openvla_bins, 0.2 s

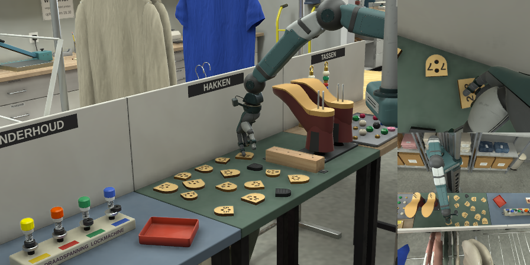R 176 61 1924, 16 95 -25, -32 29 90, 48, tips 15 4 124, 15 90 125, 6 43 74. Base. Camera 1440, -4 -96 -28

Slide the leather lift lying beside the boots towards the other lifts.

128 128 128 128 128 129 131 128 128 128 128 128 128 128 128 128 128 128 128
